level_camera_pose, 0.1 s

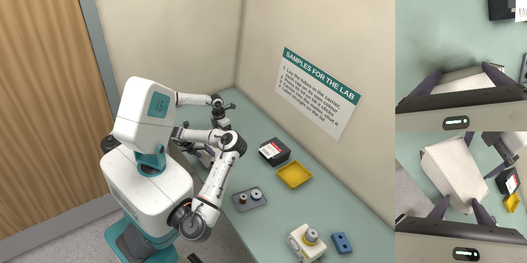R 38 1103 923, 48 84 26, 87 -42 -24, 69. L 144 1154 1058, 21 96 -18, 47 -26 -84, 128. Base. Camera 1196, 0 71 70, 100 0 0
R510776481548584526587458476069 L536788515521596482547474416128 B500500500

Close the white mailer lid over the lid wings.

R508780480546585525588460476072 L535789514520596481546474415128
